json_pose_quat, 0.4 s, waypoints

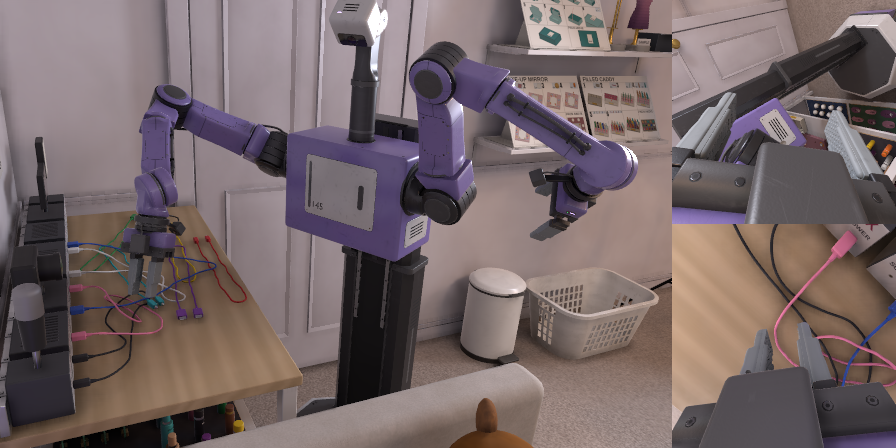R 543 -191 107, 34 14 -93, 38 -92 0, 29. L 34 438 304, -48 -57 -67, 69 24 -69, 94. Base. Camera 1177 722 675, -77 -53 -36, -59 81 5
{"right": {"position": [0.543, -0.191, 0.107], "rotation": [0.035, -0.964, -0.193, -0.182], "gripper": 0.029}, "left": {"position": [0.034, 0.438, 0.304], "rotation": [0.064, -0.470, -0.785, 0.399], "gripper": 0.094}, "base": [0.000, 0.000, 0.000]}

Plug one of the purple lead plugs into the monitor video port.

{"right": {"position": [0.455, -0.213, 0.089], "rotation": [0.095, -0.869, -0.451, -0.181]}}
